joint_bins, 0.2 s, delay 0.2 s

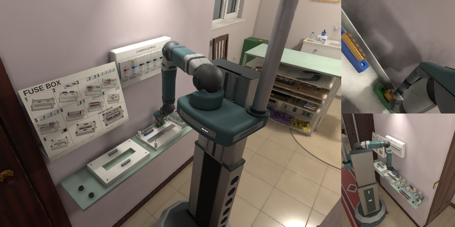R joints 102 81 101 -45 -30, -64 -510 32, -31 -8 -95, 19 -98 2, 0, tips 15 37 124, 16 55 125, 7 45 63. Torso joints 888. Base. Camera 630 508 936, -50 -66 -56, -80 59 3

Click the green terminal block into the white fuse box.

128 129 125 131 128 2 128 128 128 128 128 128 128 128 128 128 128 128 128
